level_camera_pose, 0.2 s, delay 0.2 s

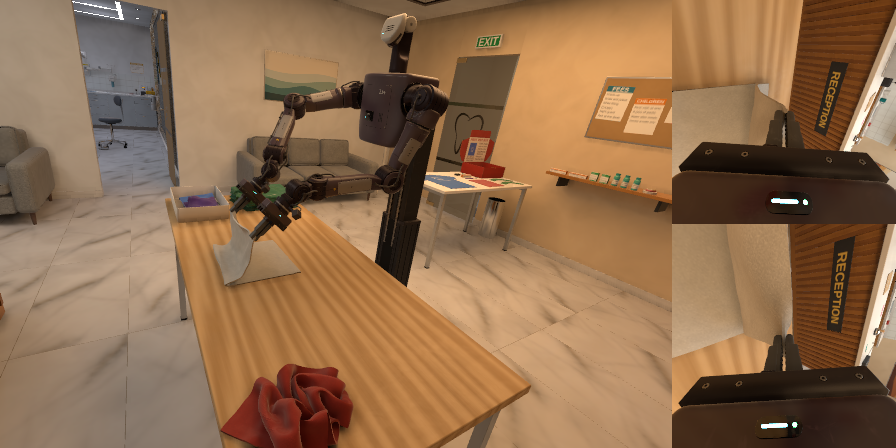R -355 452 1199, -60 71 -37, -61 -71 -37, 4. L -222 452 977, -60 71 -37, -61 -70 -37, 4. Base. Camera 1423, 4 36 93, 99 -11 0
R411613550440571463439429463004 L444613494440571463439430463004 B500500500

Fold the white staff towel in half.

R420622555439570463440429464000 L453622500439570463440428464001
